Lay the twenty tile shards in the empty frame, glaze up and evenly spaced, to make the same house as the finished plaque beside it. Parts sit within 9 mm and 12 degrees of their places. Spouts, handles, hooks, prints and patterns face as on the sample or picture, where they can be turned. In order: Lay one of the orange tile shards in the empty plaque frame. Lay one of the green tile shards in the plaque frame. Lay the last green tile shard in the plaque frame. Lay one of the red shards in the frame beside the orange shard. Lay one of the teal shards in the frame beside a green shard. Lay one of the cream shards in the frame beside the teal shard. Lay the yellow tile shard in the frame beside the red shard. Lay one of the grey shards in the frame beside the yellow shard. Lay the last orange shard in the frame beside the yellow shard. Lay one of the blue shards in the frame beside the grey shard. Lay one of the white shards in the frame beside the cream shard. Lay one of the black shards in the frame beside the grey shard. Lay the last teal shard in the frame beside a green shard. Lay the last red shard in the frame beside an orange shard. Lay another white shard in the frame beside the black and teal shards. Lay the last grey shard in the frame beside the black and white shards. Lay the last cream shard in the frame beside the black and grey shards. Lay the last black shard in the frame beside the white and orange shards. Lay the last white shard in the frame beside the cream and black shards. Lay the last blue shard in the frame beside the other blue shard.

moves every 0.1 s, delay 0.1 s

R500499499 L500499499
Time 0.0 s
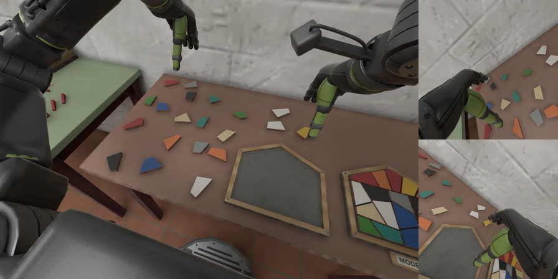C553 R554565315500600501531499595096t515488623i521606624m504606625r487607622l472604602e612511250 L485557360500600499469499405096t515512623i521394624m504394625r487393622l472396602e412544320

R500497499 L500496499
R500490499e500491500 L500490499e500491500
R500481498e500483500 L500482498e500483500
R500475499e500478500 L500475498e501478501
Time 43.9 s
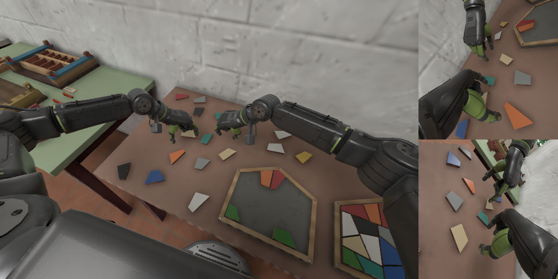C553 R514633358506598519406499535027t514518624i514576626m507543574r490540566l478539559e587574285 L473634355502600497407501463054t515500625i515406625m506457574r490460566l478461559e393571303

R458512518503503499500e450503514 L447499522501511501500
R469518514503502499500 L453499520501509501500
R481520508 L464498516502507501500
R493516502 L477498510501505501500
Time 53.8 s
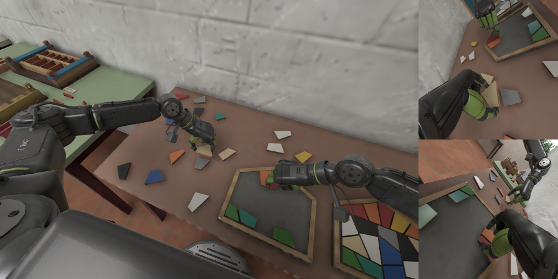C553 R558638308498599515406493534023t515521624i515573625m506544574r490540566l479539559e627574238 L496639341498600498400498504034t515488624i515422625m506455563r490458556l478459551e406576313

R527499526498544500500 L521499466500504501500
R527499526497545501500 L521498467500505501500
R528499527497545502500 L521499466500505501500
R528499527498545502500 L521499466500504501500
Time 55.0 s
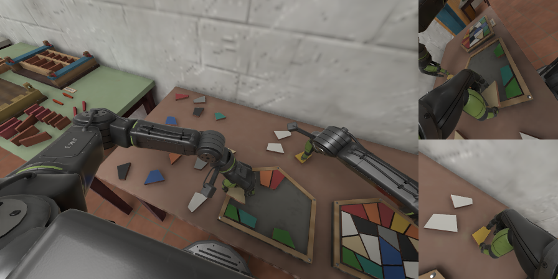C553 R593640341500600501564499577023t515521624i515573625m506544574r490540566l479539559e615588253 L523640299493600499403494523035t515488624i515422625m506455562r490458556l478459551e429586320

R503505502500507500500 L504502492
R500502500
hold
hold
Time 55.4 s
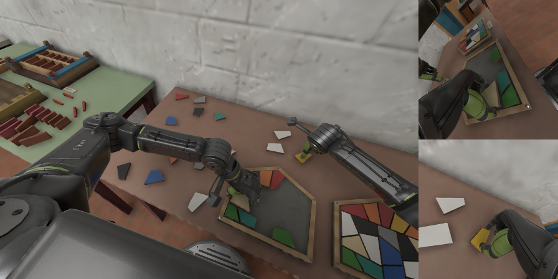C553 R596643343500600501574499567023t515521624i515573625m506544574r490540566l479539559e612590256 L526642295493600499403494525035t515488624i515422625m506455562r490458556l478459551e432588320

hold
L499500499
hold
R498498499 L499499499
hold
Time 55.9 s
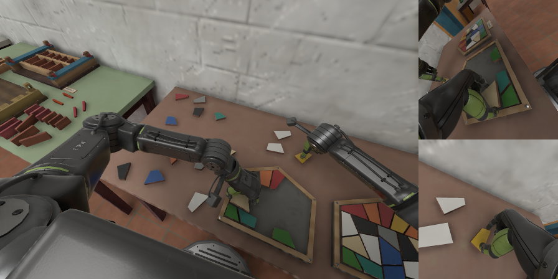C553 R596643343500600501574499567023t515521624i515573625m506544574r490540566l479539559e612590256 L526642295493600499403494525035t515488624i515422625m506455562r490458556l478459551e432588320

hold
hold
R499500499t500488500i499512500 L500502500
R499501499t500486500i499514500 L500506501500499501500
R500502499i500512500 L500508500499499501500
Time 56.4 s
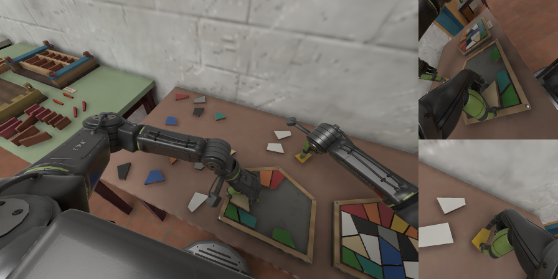C553 R595643343500600501574499567026t515519624i515575626m506544574r490540566l479539559e612590256 L526642295493600499403494525035t515488624i515422625m506455562r490458556l478459551e432588320

R500502499 L500507500
R499502499 L499505499
R499502499 L499502499
R499501499 L499500500
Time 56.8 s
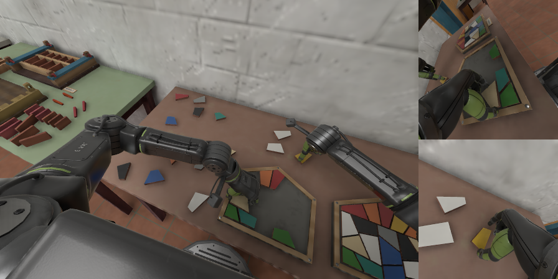C553 R595645343500600501574499567043t515507624i515587626m506544574r490540566l479539559e611591256 L526646295492600498403493524035t515488624i515422625m506455562r490458556l478459551e432590319

R499502499 Lt502485499r500499500
R499506499
R500509499
R500507499
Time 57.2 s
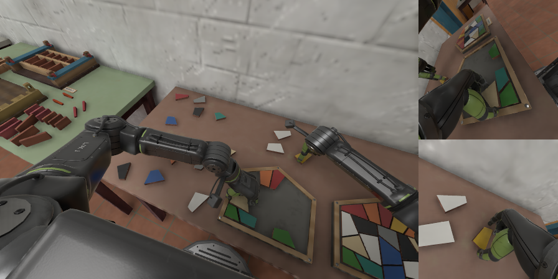C553 R595647343500600501574499567044t515507624i515587626m506544574r490540566l479539559e611592256 L526646295492600498403493524035t516488624i515422625m506455562r490457556l478459551e432590319

R499503500
hold
R499499499
hold
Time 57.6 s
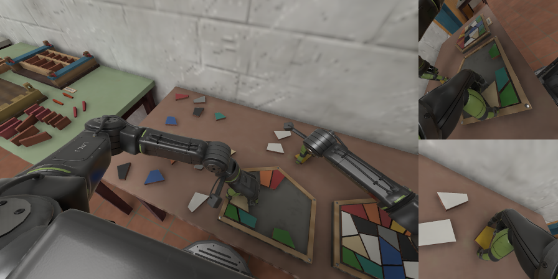C553 R595649343500600501574499567044t515507624i515587626m506544574r490540566l479539559e610592256 L526646295492600498403493524035t516488625i515422625m506455562r490457556l478459551e432590319

R500499499
hold
hold
L499499499
L498500499
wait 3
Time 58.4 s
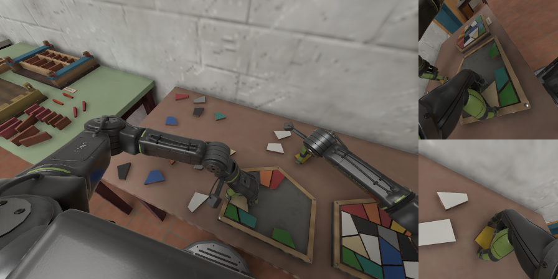C553 R596649343500600501574499567044t515507624i515587626m506544574r490540566l479539559e610593256 L525647295492600498403493524035t516488625i515422625m506455562r490457556l478459551e432590319

Rt500507500i500496500 Lt500492499i500508499
Lt500499500i500501500
Ri500496500 Lt500502500i500498500
Rt500504500i500496500 Lt500504500i500496500
Rt500499500i500501500 Lt500504500i500496500
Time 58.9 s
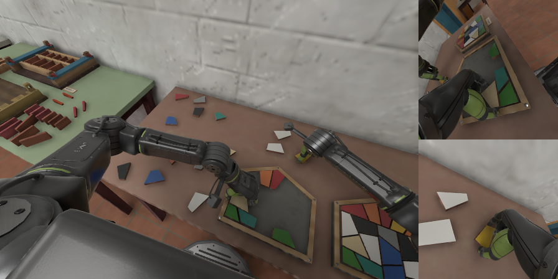C553 R596649343500600501574499567036t515512624i515584626m506544574r490540566l479539559e610593256 L525647295492600498403493524038t516490625i515420625m506455562r490457556l478459551e432590319

Rt500504500i500496500r500500499
Rt501510499i501490499m500500497r500500497l500500498 Lt499500500i500497500m500501505r500502503l500500503
Rt501514499i501485499l501500497 Lm500502507r500503504l500501503
R499494499m500500497r500500497 L499496500m500501508r500502506l501502506
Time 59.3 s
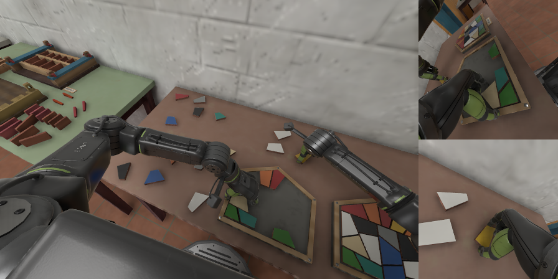C553 R596649343500600501574499567034t515513624i515582625m506544572r490540565l479539558e610593256 L525646295492600498403493524042t515493625i515416625m506455565r490458558l478459552e432590319

R499487499t501515498i501485498m500500497r500500497l501501497 L499491499t500499500m500501507l500501504
R499479498500497499500t501516498m500500497r500500497e506489501 L498486500500498500500m500500505l500500503
R497474496500491499500m500500497r500500497l500500498 L496483503500496500500r500500502l500500502
R494477493499483500500m500500497r500500497l500500498 L493484506500492499500r500500502
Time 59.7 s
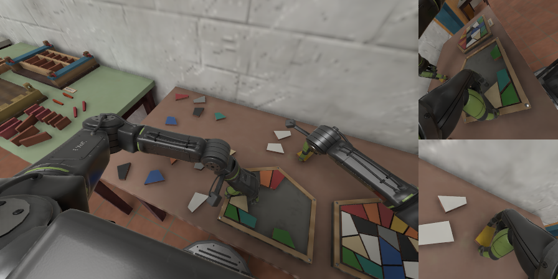C553 R595643343501600501571499570033t515514624i515581625m506544569r490540561l479540555e612590255 L525642296492600498403493522041t515492625i515415625m506457573r490459563l478460557e432589319

R491485490499473501500 L489490510500488499500r500500502
R489493487499464501500m500500497r500501497l500501498 L486495514501484499500r500500502l501500501
R487497484499458500500 L484498515501481499500
R486499483499456500500m500500497l500501498e516484480 L483499517500480499500
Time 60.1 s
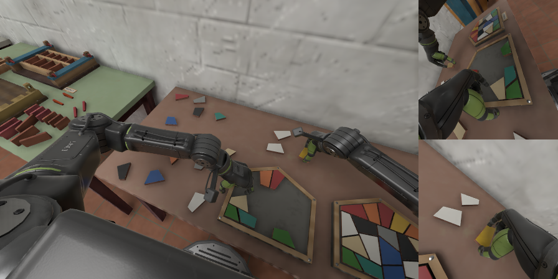C553 R591638338500600500534500594033t515514624i515581625m506544565r490541558l479540553e619585248 L520639301494600497400494502041t515492625i515415625m506456574r490460565l479460559e425587318

R486499484499455500500e514482484 L483500518500480499500r500500501l500501501
R487499485499455500500m500501498r500501499l500501499 L483500518501479499500
R487499485499457500500 L483500516501480500500
R487499485499457500500 L484499516501481499500
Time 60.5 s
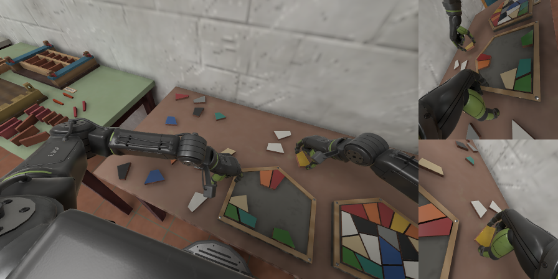C553 R586638332502600499469502595034t515514624i515581625m506544563r490542557l478541551e625578241 L513639309497600496404496471041t515492625i515415625m506456574r490460566l479461560e416588314

R487499484499457500500r499501499 L484499517501480499500
R486499484499456500500 L484499517501480500500
R486499484500455500500 L483499516501480500500
R486498484500455500500 L483499516501480499500e491499494
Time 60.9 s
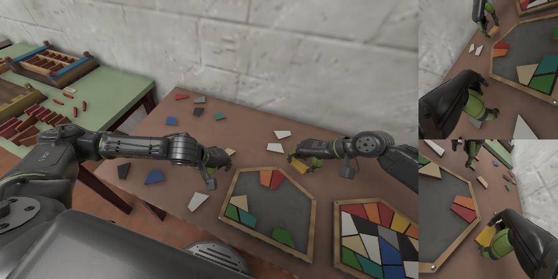C553 R581638325504600499418504557034t515514624i515581625m506545562r490542556l478542551e624577243 L507639317498600496417496444041t515492625i515415625m506456574r490460566l479461560e410589310

R486499483500455499500 L483499517501480500500e493499496
R486498484500455499500 L483499517501480500500e495501496
R486499483500455499500 L483500517502479500500e496502496
R486500483500455499500 L483500517502480500500
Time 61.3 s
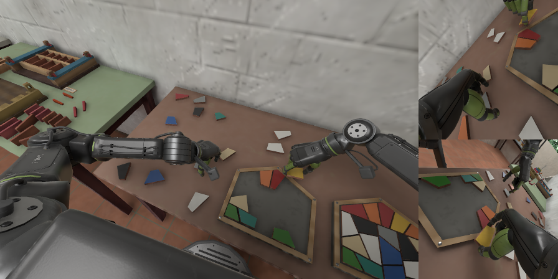C553 R575638318504600503400505494034t515514624i515581625m506545562r490543556l478542551e620579251 L499639324500600497438498422041t515492625i515415625m506456574r490460566l479461560e407589307

R487501484500455499500 L484502516501481500500
R488503485500459499500 L486505514501482500500
R490505487500466499500e488499517 L489508512501485500500
R493506490500475499500 L492509508501490500500
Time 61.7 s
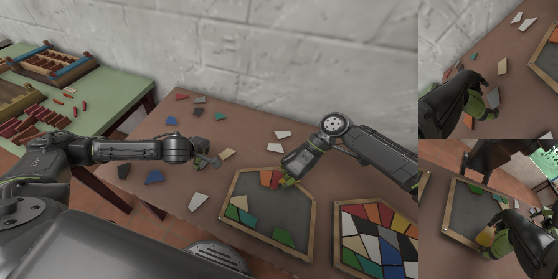C553 R569640312503600506423506436034t515514624i515581625m506545562r490543556l478542551e615580260 L493641331500600499462499407041t515492625i515415625m506456574r490460566l479461560e406591305

R496504494500485500500 L496508503501495500500
R498503496500493500500 L499505500
hold
hold
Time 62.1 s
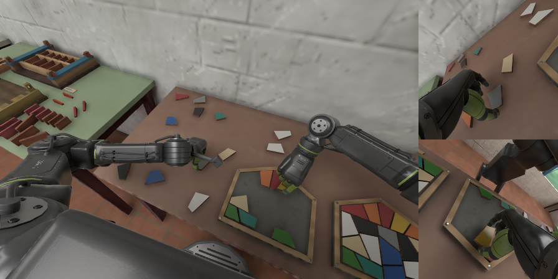C553 R568642310503600507438507422034t515514624i515581625m506545562r490543556l478542551e612580263 L492644333501600500469500405041t515492625i515415625m506456574r490460566l479461560e406593304

R500498499500500500500 L500499499
hold
R500500499 L500501499i500501500
R501504499501499500500 L500505499t500495500i500506500m500500499r500500499l500499499
R502506498501499501500 L500509499t500499500i500501500m500500501r500501500l500499500
R502507498 L500511499t501494500i501506500m500500499r500500499l500500499
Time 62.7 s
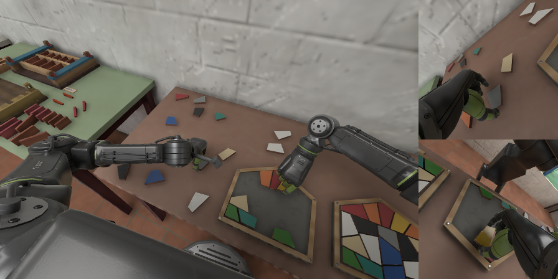C553 R568642310503600507438507422034t515514624i515581625m506545562r490543556l478542551e612580263 L492645333501600500469500405039t515491625i515417625m506456574r490460566l478461560e406593304

R501506499 L500510498t500499500i500499500m500500501r500500501l501500500
R500504499 L500507499
R500502499 L500503499
L500501499t500501500
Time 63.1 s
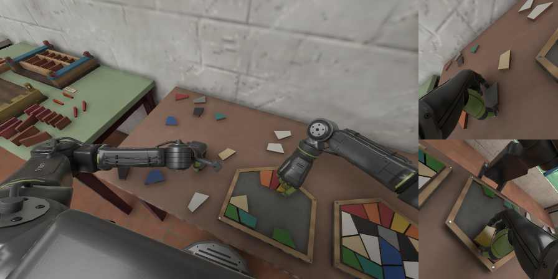C553 R568645309502600507439507421034t515514624i515581625m506545562r490543556l478542551e612581263 L492650333500600500469500405035t515487625i515419625m506457574r490460566l479461559e406595303

hold
hold
hold
Rt501510499i500491499 Lt500495500i500505500
Rt500502500i500499500
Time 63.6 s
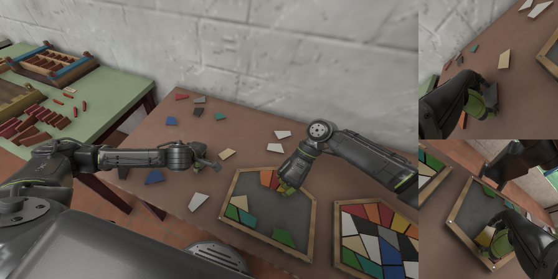C553 R568646309502600507439507421034t515514624i515581625m506545562r490543556l478542551e612582263 L492650333500600500469500405036t515488625i515418625m506456574r490460566l479461559e407595303

Rt500498500i500502500 Li500505500
Rt500496500i501503500 Lt500496500i500505500
Rt500495500i500504500 Lt500501500i500505500
Ri500503500 Lt500496499m500500499r500500499
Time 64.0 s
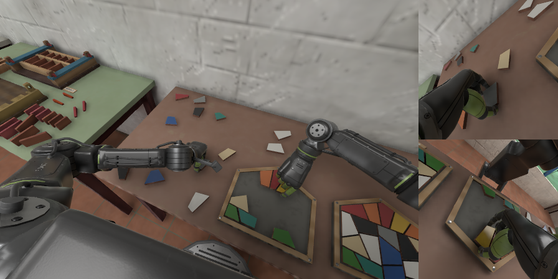C553 R568646309502600507439507421038t515511624i516584625m506545562r490543556l478542551e612582263 L492650333500600500469500405029t515484625i515423626m506456574r490460566l479461559e407595303

Rt500497500i500501500m500499505r500500503l500498504 Lt500490499i501509499m500500497r500500497l500500498
Rm500499506r500499504l500499503 Lt501484497i502513497
R500496499m500501507r500498507l501498506 L500496499t501485498m500500497r500500497l500500497
R500488499m500500506r500499504l501500503 L500488499t501484497i502515497m500500497r500500497
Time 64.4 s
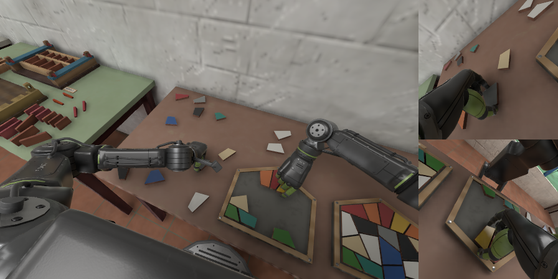C553 R568645309502600507439507421042t515507624i516586625m506544568r490541560l478540555e612581263 L492650333500600500469500405027t515483624i515425625m506456571r490460564l479461557e407595303

R501479499500501500500m500500505r500501504l500500503 L502480498500501501500m500500497r500500497l501499498
R503473498500503500500m500499504r500500502l500500502 L507474496500505501500m500500497r500500497l501499498
R507474496500506500500r500500502 L515475492500512500500m500500497r500500497l500499498
R512482494500511500500 L525484486500520500500e508494511
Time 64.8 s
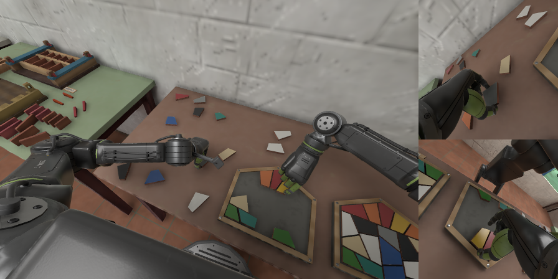C553 R569636309502600507436507423042t515507624i516586625m506544573r490541564l478540558e614579262 L494642332500600500464500407027t515483624i515425625m506456568r490460561l479460555e407593305

R516491493499515501500r500500501l501500501 L533492482500526500500m500500497r500499497l500500498e514496513
R519497492499518501500r500499501e514495480 L539496479500530500500e518498514
R521499491499520501500e515495477 L541499478500533500500m500500497l500499498
R521499491499520501500r500499501e514496475 L542499477500534500500
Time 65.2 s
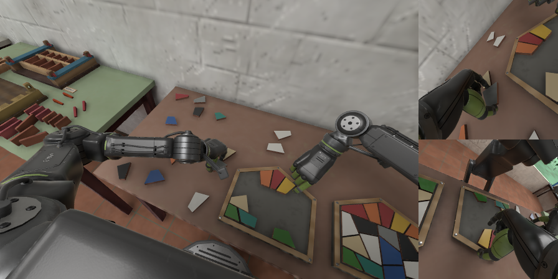C553 R577633306503600506420506440042t515507624i516586625m506544574r490541565l479539559e619576255 L509639324499600500430499429027t515483624i515425625m506456565r490459558l479460553e413591310

R520499491499519501500 L542499477500534499500t502485498m500499498r499499499
R520499491499519500500 L542498477499534499500
R520499492499519501500 L542499477499534500500
R520499492499519501500 L542499477500534499500r500499499l500500499
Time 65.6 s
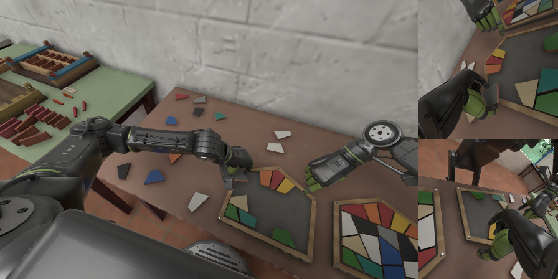C553 R586633303503600503406504466042t515507624i516586625m506544574r490540566l479540559e625574244 L527639315499600499404499473028t516483624i515425625m506455563r490458557l478458552e425590317

R521499491499520501500 L541499477500534499500
R520499491500520501500 L541500478500534499500
R519499491500518501500 L537502480500531499500
R517498493500516501500 L530505483500525499500
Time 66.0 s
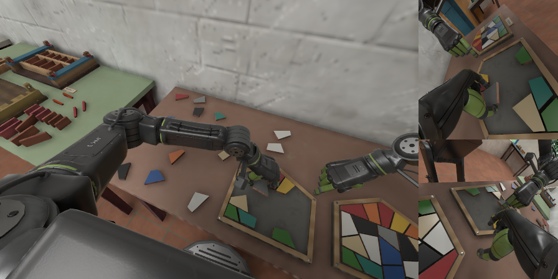C553 R595633299501600502400502495042t515507624i516586625m506544574r490540566l479540559e628572232 L545640305500600499403500523028t516483624i515425625m506455563r490458556l478458551e444587322

R513498494500514501500 L521506487500519500500
R508499496500510500500 L511506492500511500500
R504499497500505500500 L504503497500505499500
hold
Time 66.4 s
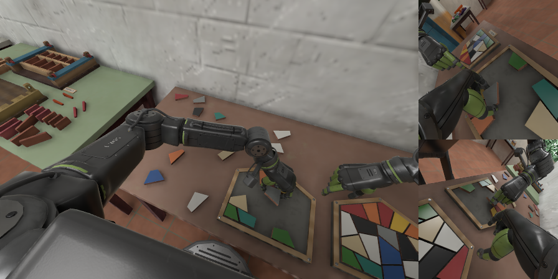C553 R600633297500600501401500513042t515507624i516586625m506544574r490540566l479540559e630570225 L553643301499600499411500545028t516483624i515425625m506455563r490458556l478458551e458587322

hold
hold
hold
L499502499
L499506500499500501500
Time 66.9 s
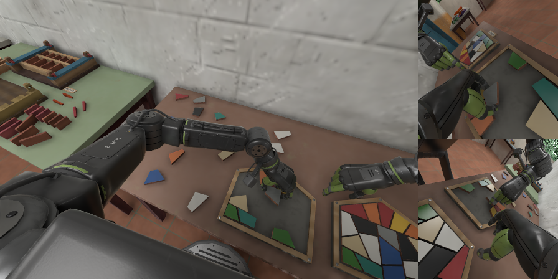C553 R601633297500600501401500514042t515507624i516586625m506544574r490540566l479540559e630570224 L554643301500600499411501546028t516483624i515425625m506455563r490458556l478458551e458587322

L499507500
L499507500
L499505499
L499502499
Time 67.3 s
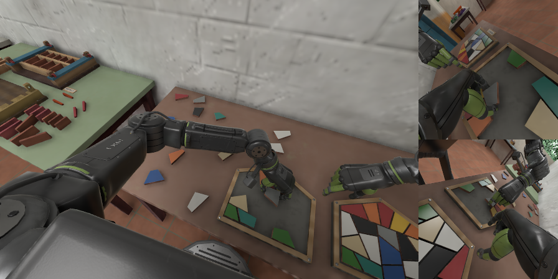C553 R601633297500600501401500514042t515507624i516586625m506544574r490540566l479540559e630570224 L554646301499600498411500546028t516483624i515425625m506455563r490458556l478458551e459589321

L499500500
hold
hold
hold
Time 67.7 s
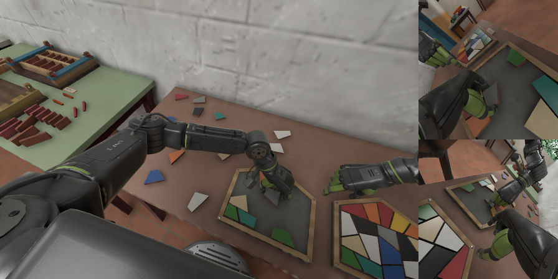C553 R601633297500600501401500514042t515507624i516586625m506544574r490540566l479540559e630570224 L554647301499600498411500546028t516483624i515425625m506455563r490458556l478458551e459589321

Rt500504500i499494500 Lt500492499i500508499
Lt500501500i500501500
Rt500504500 Lt500502500i500498500
Rt500501500i500498500 Lt500504500i500496500
Rt501506500i501494500m500500499r500500499 Li500496500
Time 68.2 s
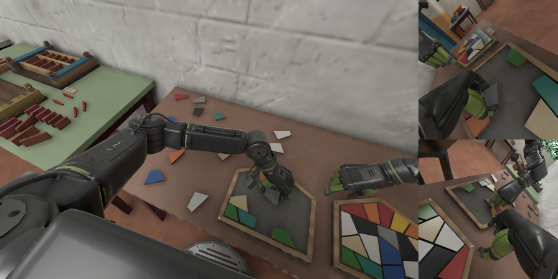C553 R601633297500600501401500514036t515511624i515581625m506544574r490540566l479540559e630570224 L554647301499600498411500546031t516485625i515423625m506455563r490458556l478458551e459589321

Rt501501500i501498500m500500501r500501500 Li500498500
Rt500501500i500501500 Li500499500m500501505r500500503l500501504
Rm500500501r500500501 Lm500502507r500501504l500501503
R496499501500501500500 L499494499m500501509r500502507l501502506
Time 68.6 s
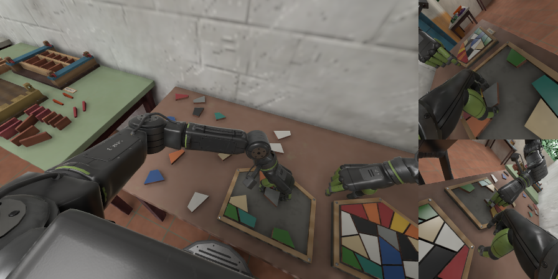C553 R601633297500600501401500514032t515513624i515578625m506544574r490541566l479540559e630570224 L554647301499600498411500546034t516487625i515420625m506456563r490458556l478459551e459589321

R490499503499502500500i500501500 L499485499t499500500m500500506r500500504l501500503
R480499506499503500500 L495476501500499500500m500499504r500500504l500500503e495486507
R468498510499505500500 L488471503500496500500m500500503r500500502l500500502
R457498514498507500500e496505519 L477474508500490500500m500500502r500500502
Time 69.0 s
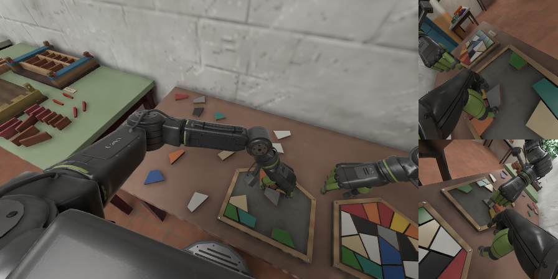C553 R596633299500600500401500516034t515513624i515580625m506544575r490540566l479540559e630571226 L553641301499600498411500546034t515487625i515420625m506457572r490459563l478460557e458586322

R449499517498508500500e494506525 L464484513500485500500r500500502
R445499519498509501500e492508528 L454493517500480499500l501500501
R444499519498509501500e490509530 L447497520500477500500r500501501
R445499518497509501500 L445499520500476500500r500501501
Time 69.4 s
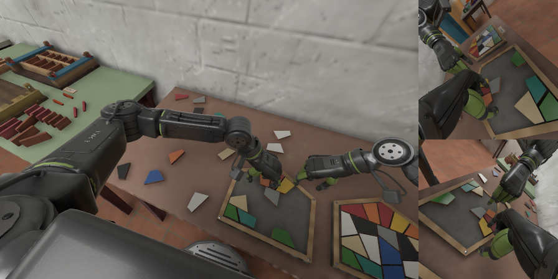C553 R576633306499600497404500528034t515513624i515580625m506544575r490540566l479540559e627574235 L539634307500600498403500525034t515487625i515420625m506457574r490459565l478460558e441582324

R446498519497509501500 L445499520500475500500l500501501
R446499519498509501500 L445499521500475500500
R446499519498510502500 L444499521500476501500
R446499518498510502500e476506536 L444500521500476501500
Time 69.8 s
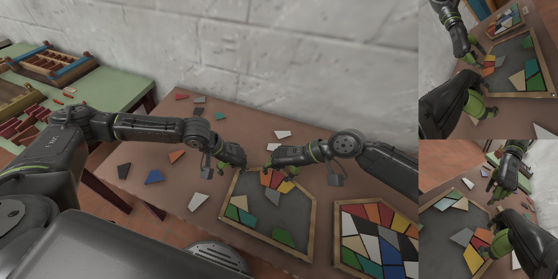C553 R553633315497600493408500540034t515513624i515580625m506544575r490540566l479540559e621578250 L516634316501600498401501488034t515487625i515420625m506457574r490460566l479461559e415580317

R447499518498509501500 L445500521500475501500
R447499519498509501500 L445499521500475500500
R447499519498509502500 L446500520500476500500
R446499518499509502500 L446499521500476501500
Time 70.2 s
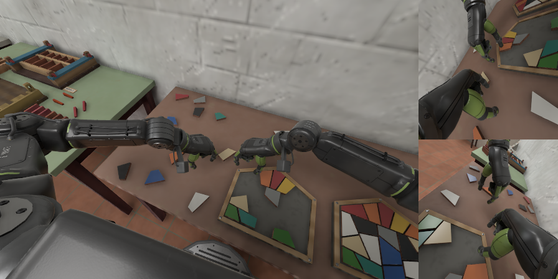C553 R529633323493599489415500552034t515513624i515580625m506544575r490540566l479540559e609581266 L492634326501600498412500453034t515487625i515420625m506457574r490460566l479461560e395575304

R447499518499509502500 L446499521501475501500
R448499518498510502500e459503528 L446499521501475501500
R448499518498510502500e456502526 L445499521500475500500
R448499518499509502500e454503522 L446499520500475500500
